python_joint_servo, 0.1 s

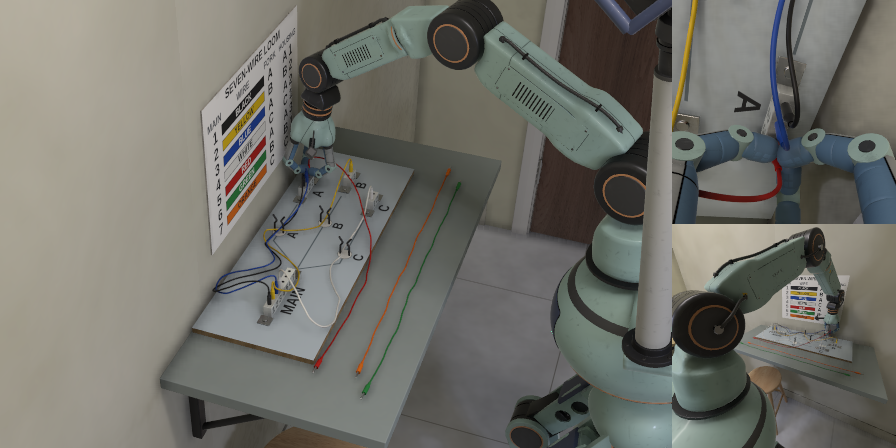R joints 16 52 67 6 45 -8, 629 -177 52, 15 0 -99, 97 -21 15, 1, tips 0 -13 132, 5 1 130, -4 6 131. Torso joints 274. Base. Camera -15 1445 1254, 26 -75 -61, -94 -35 2
arm.servo_j([0.280, 0.907, 1.171, 0.107, 0.786, -0.133])
arm.gripper.move(0.001)
arm.move_thumb(0.000, -0.013, 0.132)
arm.move_index(0.005, 0.001, 0.130)
arm.move_middle(-0.004, 0.006, 0.131)
torso.move(0.274)
base.move(0.000, 0.000, 0.000)

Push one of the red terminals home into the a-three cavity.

arm.servo_j([0.280, 0.910, 1.169, 0.109, 0.784, -0.133])
arm.gripper.move(0.000)
arm.move_thumb(0.000, -0.009, 0.130)
arm.move_index(0.004, 0.002, 0.129)
arm.move_middle(-0.004, 0.003, 0.129)
